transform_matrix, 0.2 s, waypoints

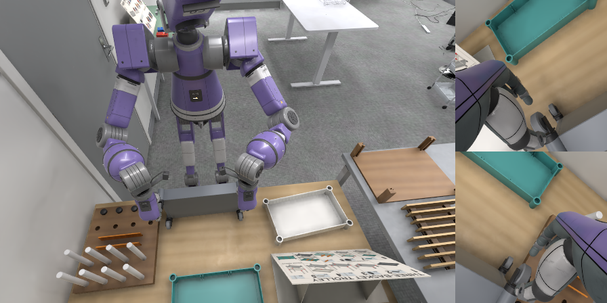R 459 -169 219, -51 0 -86, 86 0 -51, 30, tips 15 15 124, 15 77 125, 6 43 71, -10 42 61. L 459 141 219, -52 1 -85, -85 0 52, 29, tips 14 -16 124, 15 -77 125, 6 -43 70, -10 -40 63. Base. Camera 851 45 989, -63 7 -77, 12 99 0
right matrix: 0.002 0.862 -0.506 0.459 1.000 -0.004 -0.004 -0.169 -0.005 -0.506 -0.862 0.219; gripper: 0.030; thumb: 0.015 0.015 0.124; index: 0.015 0.077 0.125; middle: 0.006 0.043 0.071; ring: -0.010 0.042 0.061
left matrix: -0.007 -0.852 -0.523 0.459 -1.000 0.003 0.009 0.141 -0.006 0.523 -0.852 0.219; gripper: 0.029; thumb: 0.014 -0.016 0.124; index: 0.015 -0.077 0.125; middle: 0.006 -0.043 0.070; ring: -0.010 -0.040 0.063
base: 0.000 0.000 0.000

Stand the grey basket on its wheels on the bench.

right matrix: 0.003 0.932 -0.363 0.445 1.000 -0.003 0.000 -0.162 -0.001 -0.363 -0.932 0.223; gripper: 0.029; thumb: 0.015 0.016 0.124; middle: 0.006 0.044 0.074; ring: -0.010 0.041 0.065
left matrix: -0.003 -0.927 -0.374 0.446 -1.000 0.003 0.000 0.133 0.001 0.374 -0.927 0.223; thumb: 0.015 -0.016 0.124; middle: 0.006 -0.044 0.073; ring: -0.010 -0.041 0.066
